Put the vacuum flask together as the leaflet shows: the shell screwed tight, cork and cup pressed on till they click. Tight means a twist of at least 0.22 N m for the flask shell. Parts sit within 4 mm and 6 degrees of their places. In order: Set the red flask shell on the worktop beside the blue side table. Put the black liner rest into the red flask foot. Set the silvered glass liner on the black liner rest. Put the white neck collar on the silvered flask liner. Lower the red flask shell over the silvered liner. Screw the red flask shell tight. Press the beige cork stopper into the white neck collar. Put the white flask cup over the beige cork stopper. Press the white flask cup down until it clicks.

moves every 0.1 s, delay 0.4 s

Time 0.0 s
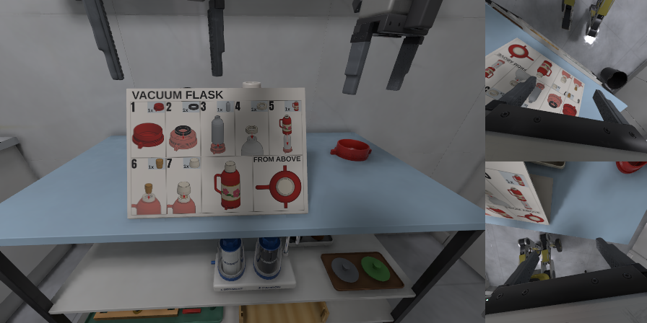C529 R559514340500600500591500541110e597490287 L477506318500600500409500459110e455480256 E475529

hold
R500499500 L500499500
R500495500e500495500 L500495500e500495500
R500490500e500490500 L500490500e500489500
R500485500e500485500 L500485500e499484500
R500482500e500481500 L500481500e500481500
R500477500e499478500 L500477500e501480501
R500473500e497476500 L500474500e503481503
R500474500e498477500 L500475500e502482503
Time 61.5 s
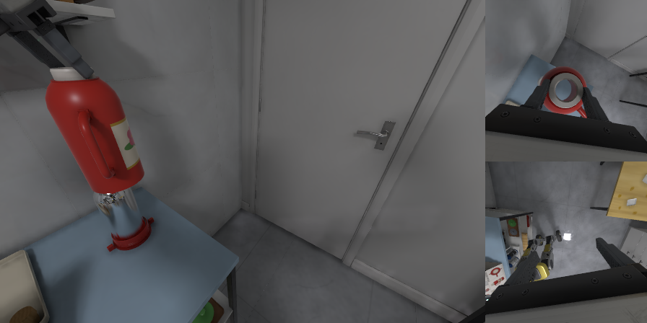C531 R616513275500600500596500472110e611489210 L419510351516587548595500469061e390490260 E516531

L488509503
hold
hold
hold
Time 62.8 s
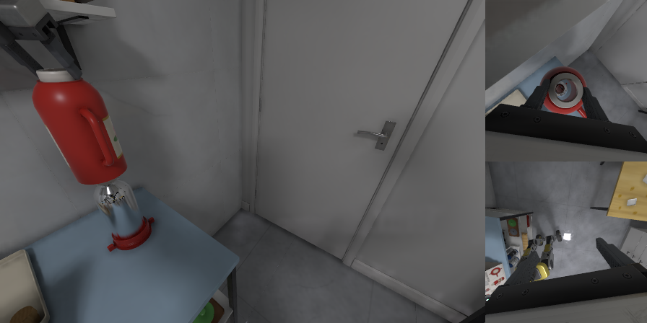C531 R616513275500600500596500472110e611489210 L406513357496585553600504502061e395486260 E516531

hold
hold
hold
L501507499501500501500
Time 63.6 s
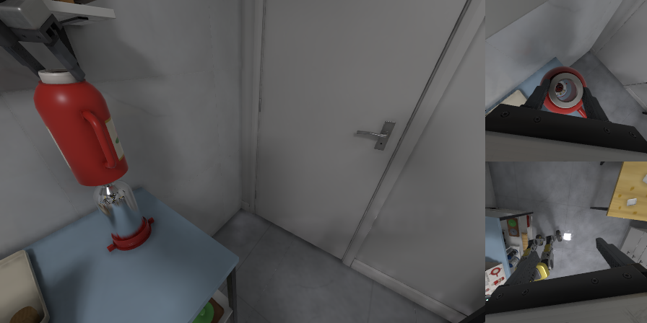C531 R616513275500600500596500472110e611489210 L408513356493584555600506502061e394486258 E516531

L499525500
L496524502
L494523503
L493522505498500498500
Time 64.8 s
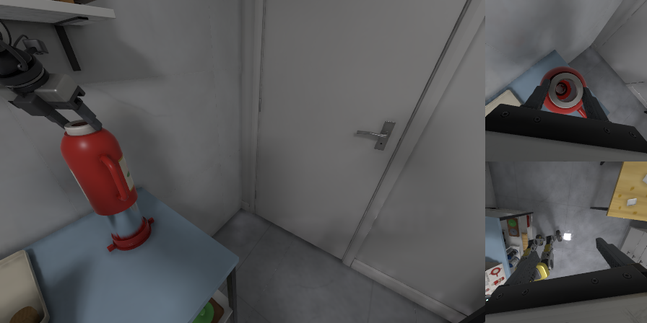C531 R616513275500600500596500472110e611490210 L403542359497586552600502502061e386496261 E516531

L502531500
L501527500
L500522500
L500516500
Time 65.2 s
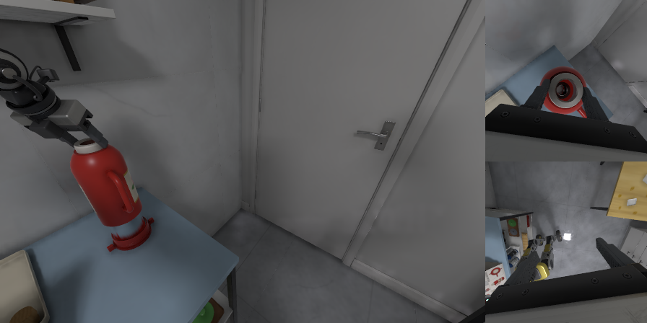C531 R616513275500600500596500472110e611490210 L402556360499586551600500502061e384501263 E516531

L501513499
L501507499
L500502500
hold
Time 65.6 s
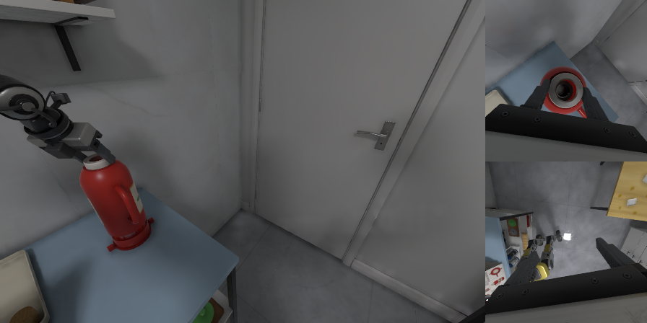C531 R616513275500600500596500472110e611490210 L402567361499586551600500502061e383504265 E516531

hold
L500499499
L501501498
L501502497
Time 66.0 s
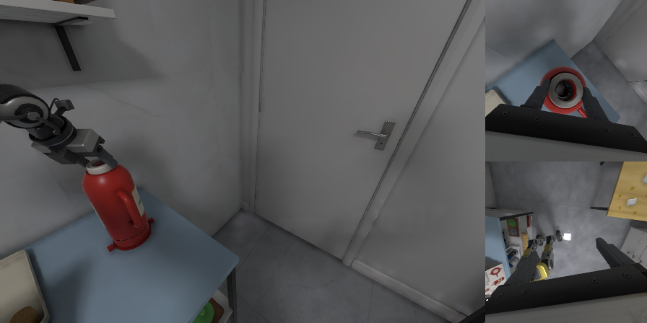C531 R616513275500600500596500472110e611489210 L403570361499586550600500502061e382505266 E516531

L500503498
L500503499
L500505499
L500505499
L501505500
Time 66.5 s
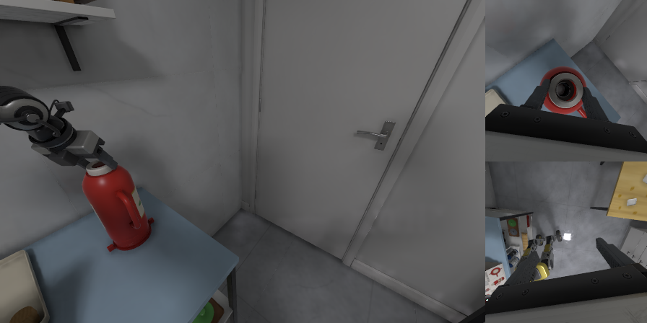C531 R616513275500600500596500472110e611489210 L403570360499586551600500502061e382505265 E516531

L501504500
L500504500
L500504500
L500504500
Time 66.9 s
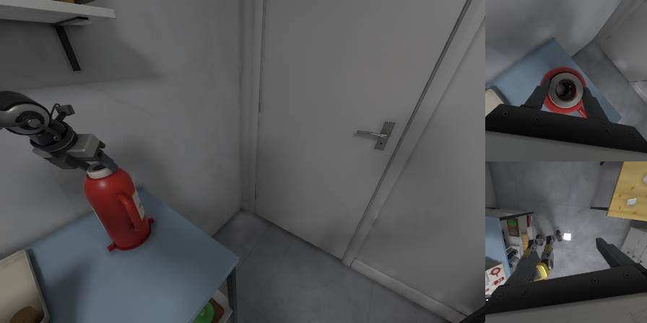C531 R616513275500600500596500472110e611489210 L403572360499586551600500502061e382505265 E516531

L500504500
L500504499
L500504499
hold
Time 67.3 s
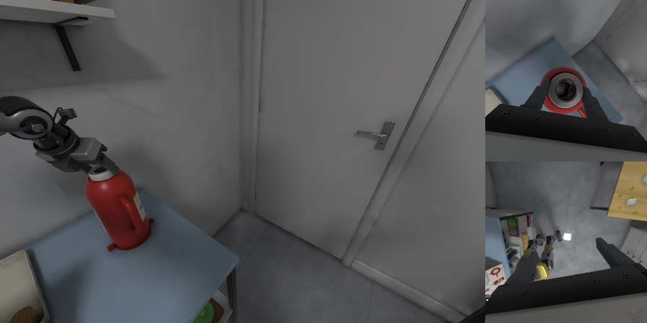C531 R616513275500600500596500472110e611489210 L403575360499586551600500502061e382506266 E516531

hold
L500500500
L500501500500500500515
hold
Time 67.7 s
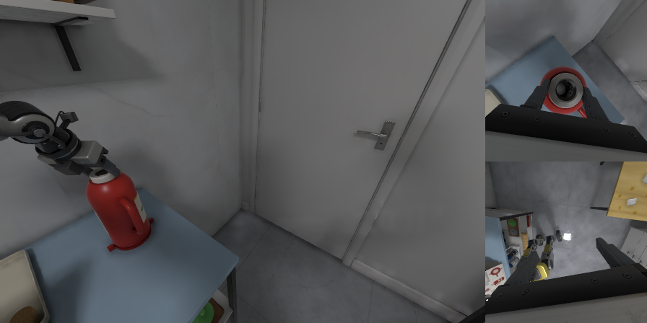C531 R616513275500600500596500472110e611489210 L403576360499586551600500502061e382506267 E516531

hold
hold
L500499500499500500500
L500499500497500500500
L500500500495500500500
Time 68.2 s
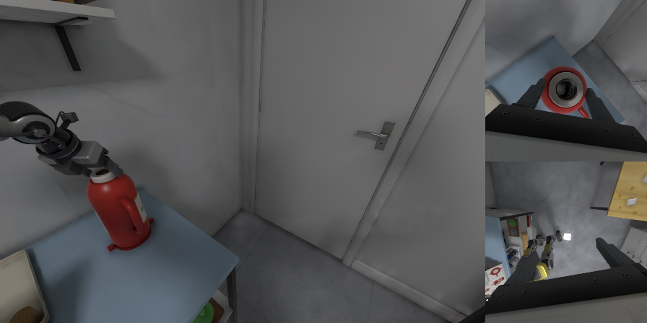C531 R616513275500600500596500472110e611489210 L403577360499586550600500502076e382506267 E516531

L500501499491500499500
L499501499488500500500
L499500499485500500500
L500500499482496498500
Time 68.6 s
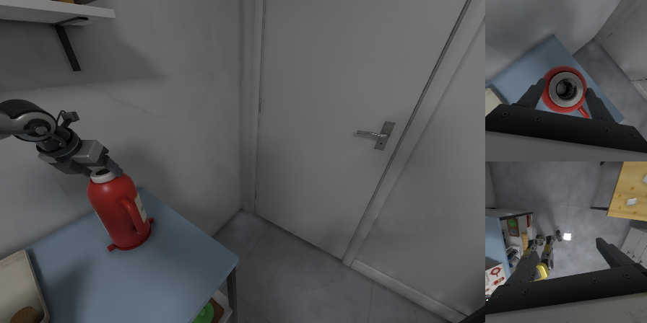C531 R616513275500600500596500472110e611489210 L403576360499588548600500502076e382507267 E516531

L500501499481485495500
L500501499483476495500
L501500499485471496500
L501500500488470497500
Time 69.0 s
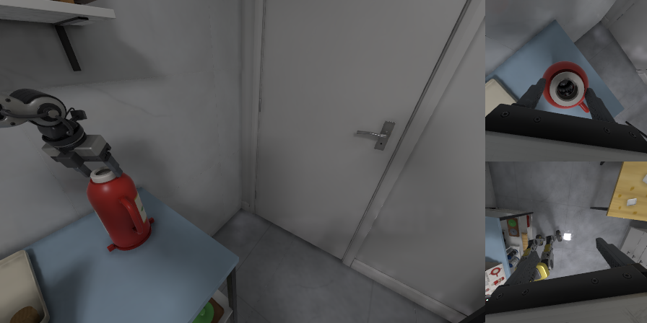C531 R616513275500600500596500472110e611490210 L402576359499595531600500502076e383509273 E516531

L500500500492470498500
L499500500495470499500
L499500499498470500500
L500500500500476500460
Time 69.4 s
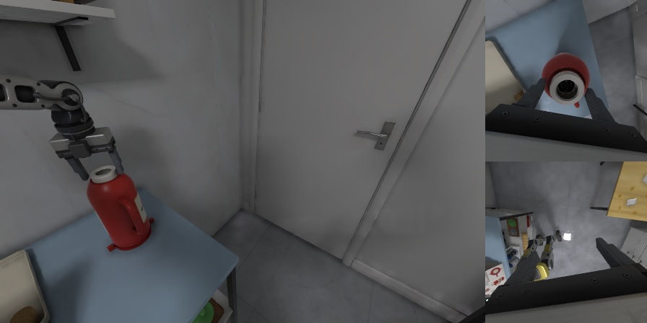C531 R616513275500600500596500472110e611489210 L403577359500600506593498537076e391505285 E516531

L500500500500487500460
L500500500500496500460
L500500500500500500490
L500499499500500500490
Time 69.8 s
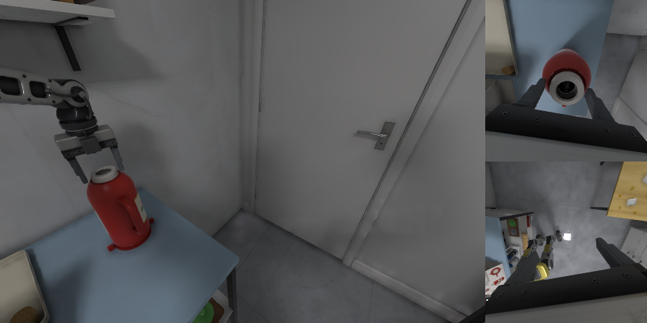C531 R616513275500600500596500472110e611490210 L402577359500600500568500573074e396502290 E516531

L500499499500500500490
hold
hold
hold
hold
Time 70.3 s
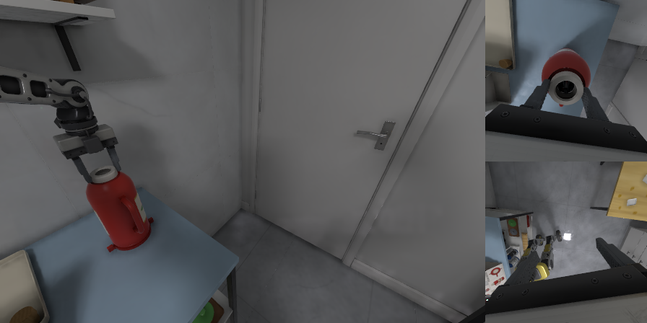C531 R616513275500600500596500472110e611489210 L403577359500600500563500578061e397502290 E516531

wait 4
L500502500500512500500
L500505500500526500500
L500506500500541500500
L500506500500553500500
L500506500500560500500
L500506499500562499500
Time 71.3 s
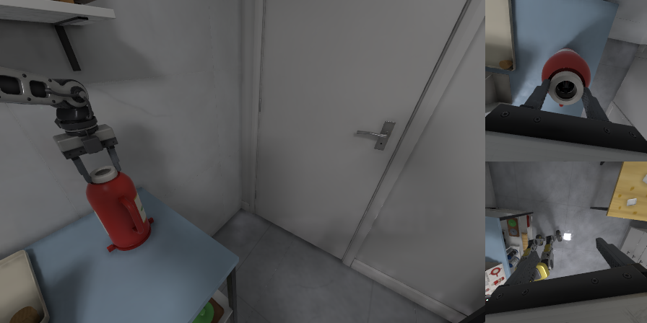C531 R616513275500600500596500472110e611489210 L403577359500600500568500574061e396502290 E516531

L500506499500561499500
L500506500500561500500
L500506500500562500500
L500506499500562500500
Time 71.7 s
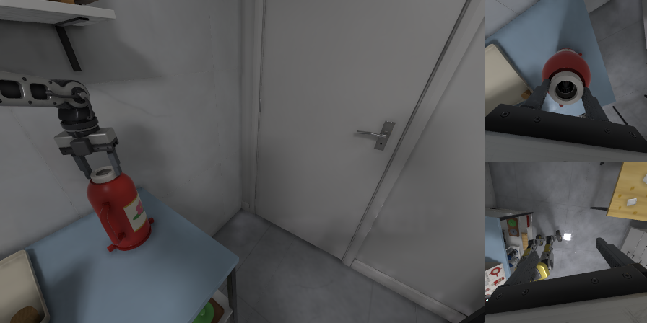C531 R616513275500600500596500472110e611490210 L403577359500600500599500512061e394506290 E516531

L500506499500561500500
L500506500500561500500
L499506500500561500500
L499506499500561500500
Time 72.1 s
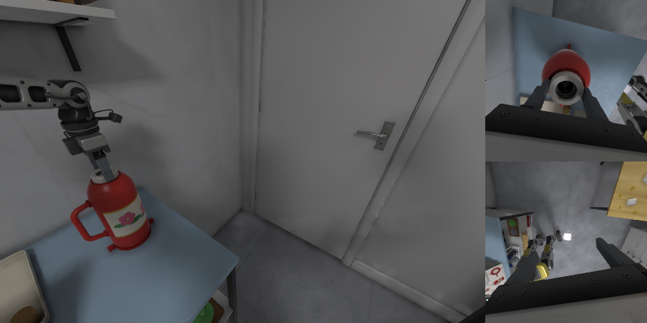C531 R616513275500600500596500472110e611490210 L403577359500600500571500430061e391509289 E516531

L500506499500562500500e495511499
L500506499500562500500e495511499
L499506499500561500500
L499506499500559500500
